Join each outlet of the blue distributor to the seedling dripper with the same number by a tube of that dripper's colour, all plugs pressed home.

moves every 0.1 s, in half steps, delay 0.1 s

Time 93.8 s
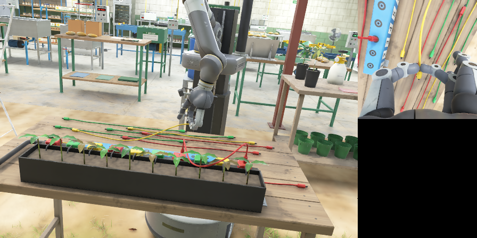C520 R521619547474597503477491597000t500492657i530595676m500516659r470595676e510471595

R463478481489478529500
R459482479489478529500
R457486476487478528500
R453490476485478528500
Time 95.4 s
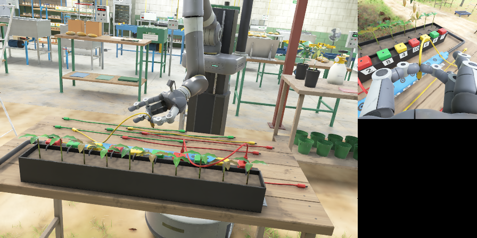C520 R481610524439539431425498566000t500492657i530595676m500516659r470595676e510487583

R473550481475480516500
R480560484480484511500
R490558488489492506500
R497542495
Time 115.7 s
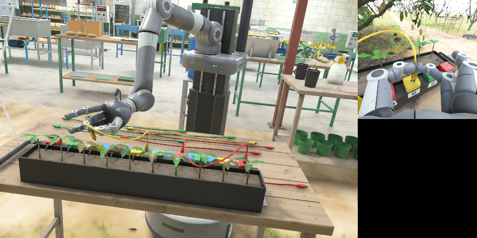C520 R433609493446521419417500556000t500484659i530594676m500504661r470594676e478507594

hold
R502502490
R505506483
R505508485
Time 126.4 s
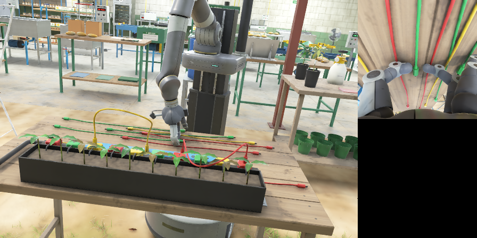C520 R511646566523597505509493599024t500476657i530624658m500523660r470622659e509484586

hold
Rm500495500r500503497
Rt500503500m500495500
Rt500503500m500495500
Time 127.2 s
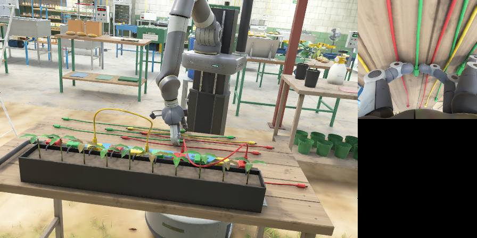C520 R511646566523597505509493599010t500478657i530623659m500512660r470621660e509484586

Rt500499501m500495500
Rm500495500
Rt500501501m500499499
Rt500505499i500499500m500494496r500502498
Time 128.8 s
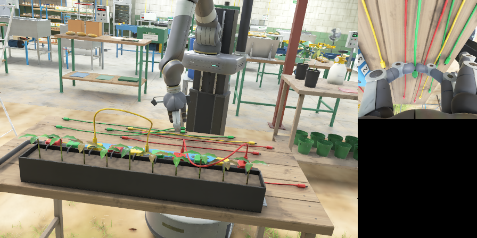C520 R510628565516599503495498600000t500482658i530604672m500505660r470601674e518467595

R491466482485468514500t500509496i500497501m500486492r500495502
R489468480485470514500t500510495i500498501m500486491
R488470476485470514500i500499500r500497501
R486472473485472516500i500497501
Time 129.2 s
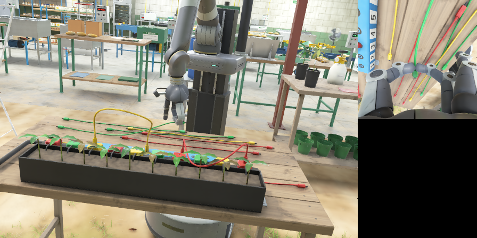C520 R508621560506600494471507595000t500482658i530600674m500505660r470596676e522461600

R485474469483472515500
R484476465481474517500
R480480462481476519500i500497501
R481484458482476521500
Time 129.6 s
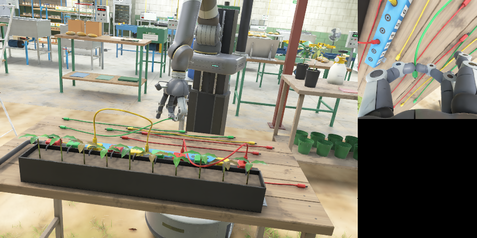C520 R504615553496598481450514585000t500482658i530597675m500505660r470594676e523457604

R478486454480478523500
R476488453480482523500
R476490453480484525500
R478490452477486527500
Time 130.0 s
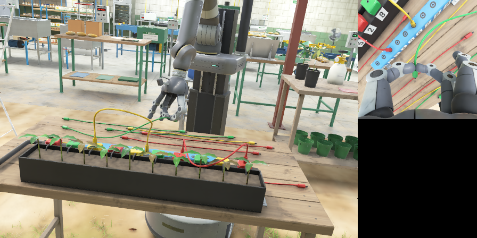C520 R499612542484593466434516574000t500482658i530595676m500505660r470594676e526458602

R478492454477488527500
R477494456477488527500
R477494457475490526500
R480498462475492528500e525534462
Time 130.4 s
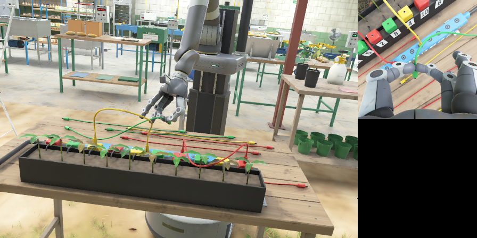C520 R493610531471581449424513564000t500482658i530595676m500505660r470594676e529462597

R482502464475492528500e528542454
R485506467475492528500
R485510471475494528500
R486516475473494528500
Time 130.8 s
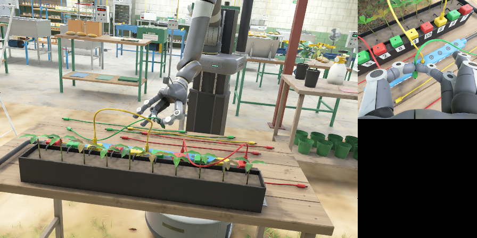C520 R489610523460563434418508557000t500482658i530595676m500505660r470594676e534472587

R490522478473492526500
R490536478475492526500
R490550478476494524500
R495556483483496515500
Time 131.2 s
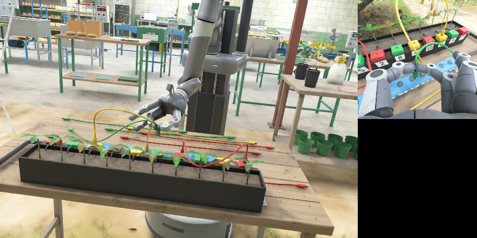C520 R487616518454541421414501551000t500482658i530595676m500505660r470594676e534493575

R497552491491498507500
R498532498t500509496i500499500m500487492
R498514500t500508496m500488493
Rt500505498i500499501m500492496r500499501
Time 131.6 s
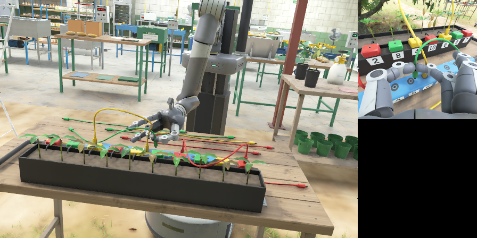C520 R486624515453534418413500550000t500483658i530594676m500505660r470594676e533503571

R500500500
hold
R500500500
hold
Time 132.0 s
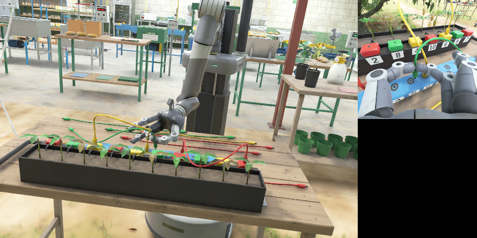C520 R486625515453534418413500550000t500482659i530594677m500506661r470594677e533503571

hold
hold
hold
hold
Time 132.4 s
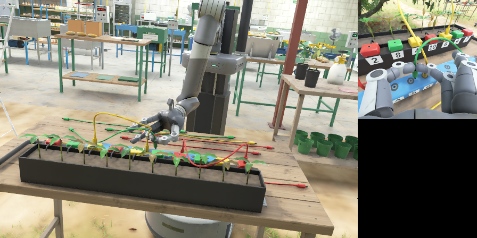C520 R486625515453534418413500550000t500482659i530594677m500506661r470594677e533503571

R510502500
R521504497
R519506497
R511508498
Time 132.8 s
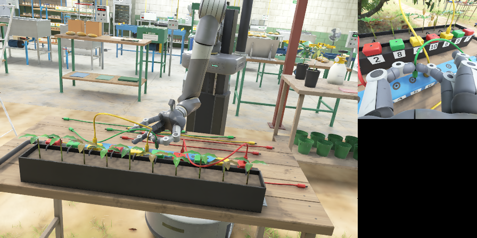C520 R489625515453534418413500550000t500482659i530594677m500506661r470594677e535504571

R502510498
R498510498e505510497
R499510496e505510497
R499510496e503510496
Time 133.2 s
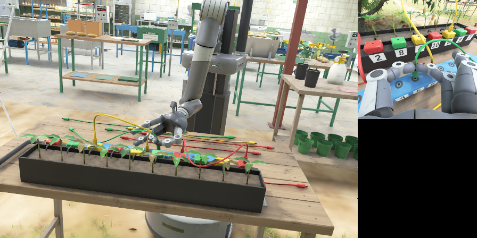C520 R489627514453534418413500550000t500482659i530594677m500506661r470594677e535506570

R498510498t500506497i500501499m500490495r500500499
R498512500t500507496m500489494
R501512506t500508496m500488493
R502512513t500509495m500487492
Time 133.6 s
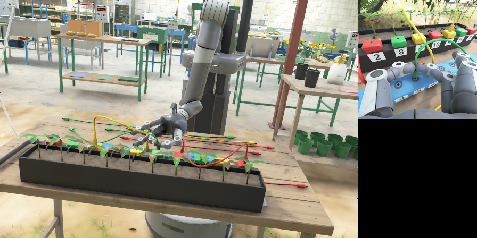C520 R489628514453534419413499550000t500482659i530594676m500505661r470595676e536507570

R503514517t500510495m500485491
R505514517t500510494m500485490
R506514515r500500501
Rt500511494
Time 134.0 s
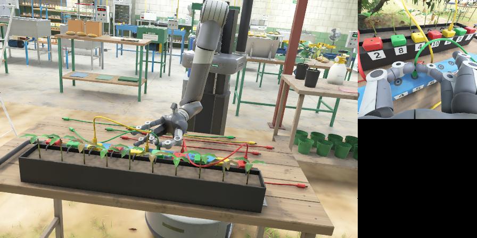C520 R490628516453533418413500550000t500482659i530594676m500505661r470595675e536508569

R503512509
hold
hold
hold
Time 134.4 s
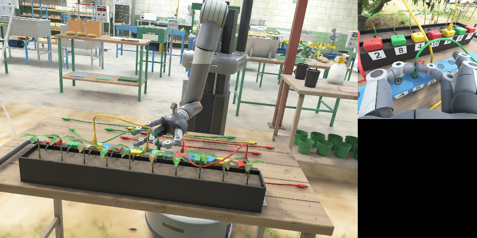C520 R490629516453533418413500550000t500482659i530594676m500505661r470595676e535508569

R504522511
R506532513
R507538515
R506540513
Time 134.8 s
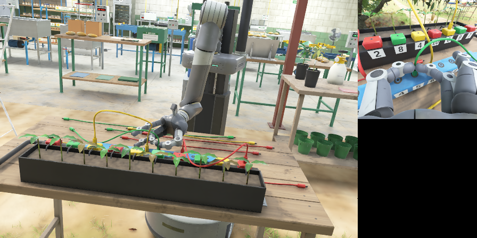C520 R490630517453532418413501550000t500482660i530595676m500505660r470595676e535510569

R506544513
R506546513
R504546511
R505544509
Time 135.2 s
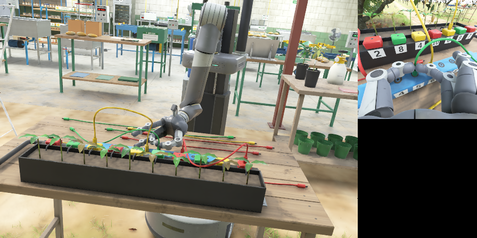C520 R490630516453531417413501550000t500482659i530595676m500505659r470595676e535511569

R503532507
R503518505
R502510502
R502504500
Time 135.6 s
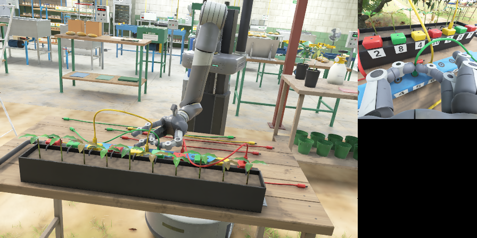C520 R490630516453533418413501550000t500482659i530595676m500505659r470595676e535509569

hold
hold
R502502500m500485492
Rt500507495i500508496m500493495r500507496
Rt500499498i500517491m500507499r500517491
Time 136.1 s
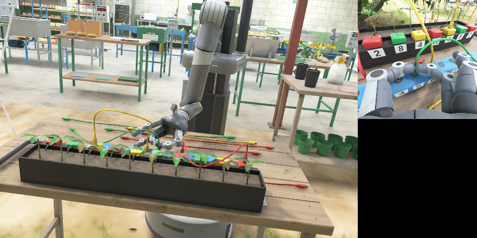C520 R490630516453534418413500550000t500482659i530595676m500505660r470595676e535508569

R504500503t500493500i500525485m500516500r500522486
R511492520t500492500i500517489m500517501r500520486
R518482540t500494499i500514489m500515501r500514489e513482504
R519470554502500500500t500497499m500506500r500509493e515468509
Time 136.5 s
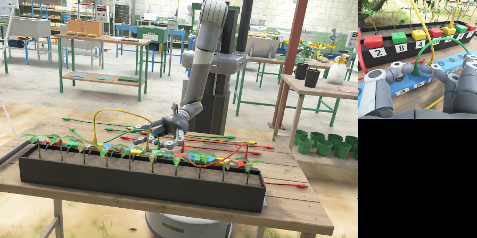C520 R492629519453534418413500550020t500476659i530618663m500520660r470618662e536506570

R516462562506500499500m500501500e510452514
R503454563517500495500
R490454561526500492500
R475464549532502491500
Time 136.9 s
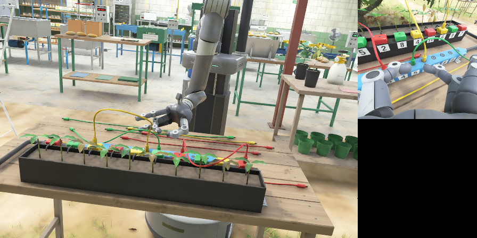C520 R494620533454543422413498550025t500475657i530624657m500523660r470625657e537490576

R466478535534502490500t500501500
R456488523536502490500
R450492518536502490500
R446494517537502488500
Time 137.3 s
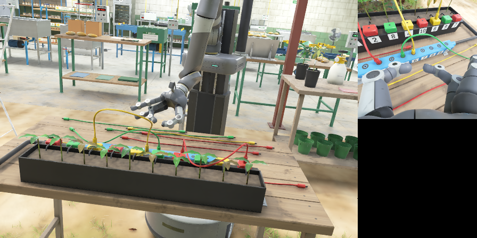C520 R486616540457564436414492549025t500475657i530624657m500523660r470625657e532473587

R444494519537502488500
R442494519536502490500
R442494519536500490500
R440494518538500490500
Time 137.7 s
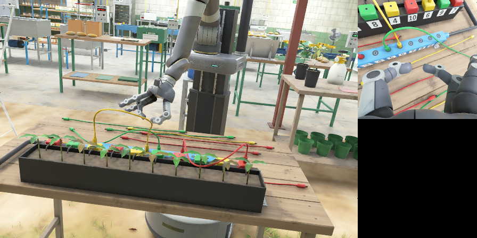C520 R474615545462581456413485547024t500475657i530624657m500523660r470625657e526465595

R435494521536500490500
R433496523536500490500
R431494523536498490500
R427494524536496490500
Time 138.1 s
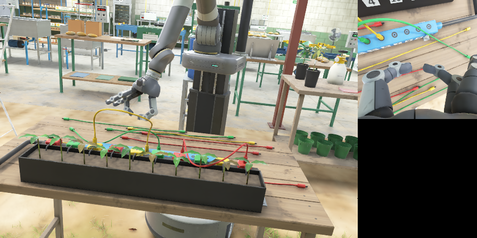C520 R460614550469593479411479541024t500475657i530624657m500523660r470625657e517465598

R423494525536492490500e438522506
R418494529534488492500
R414492530532484493500
R414492528527480495500
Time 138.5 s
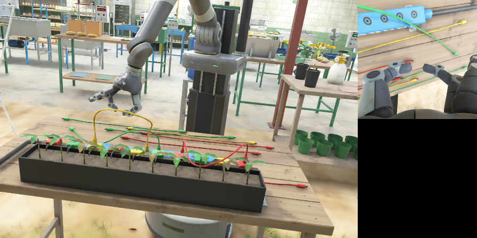C520 R443613556476597502407476528024t500475657i530624657m500523660r470625657e504470599

R412494528523476494500
R414494528521472495500
R416494526517468497500
R423494525513466496500
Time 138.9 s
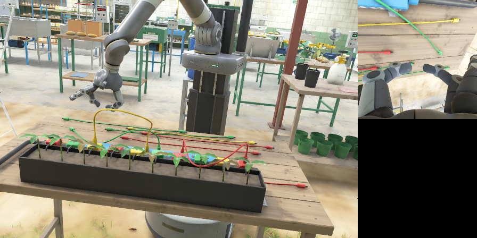C520 R424611562478597514403477505024t500475657i530624657m500523660r470625657e492477600

R427494524511466496500
R432498521509466497500
R440504520507466497500
R448508518505466495500
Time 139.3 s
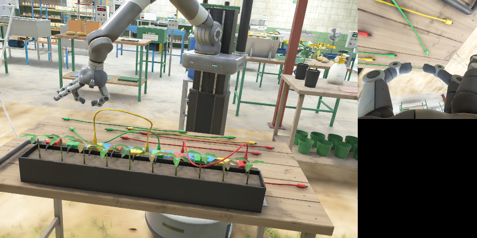C520 R408611567477596516404481478024t500475657i530624657m500523660r470625657e483482604

R455514515503466494500
R459520513503466496500
R466526510505464495500
R472534507505464495500
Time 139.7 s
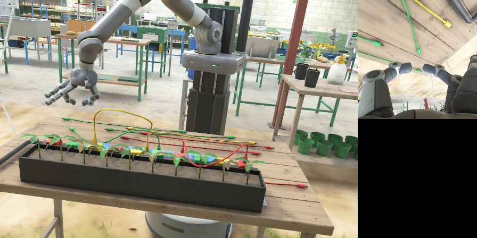C520 R398614570478597513413486453024t500475657i530624657m500523660r470625657e475487609

R474546508503466496500
R479566506503472496500
R485578506503480496500
R494572501500490498500e476552498
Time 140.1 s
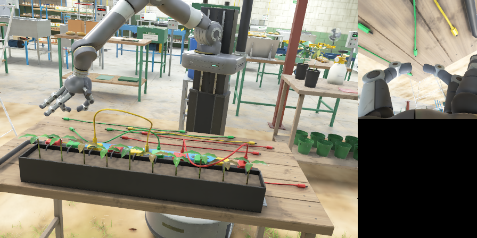C520 R393626572479597511426492433024t500475657i530624657m500523660r470625657e468498610

R498550500e486534500
R502524502e494516499
R502510500e498504502
hold
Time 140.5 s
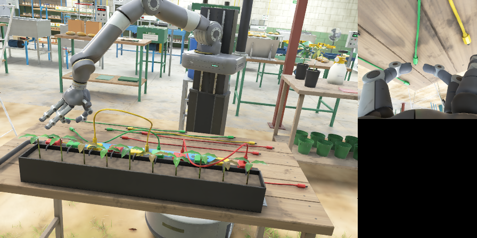C520 R393636572479597511428492431024t500475657i530624657m500523660r470625657e466503610

hold
hold
R500518500
R498538498500498500500
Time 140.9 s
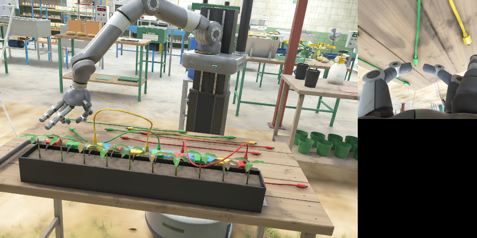C520 R392637572479597510428491431024t500475657i530624657m500523660r470625657e466504610

R498542498
R498532498
R500526500
R498522500
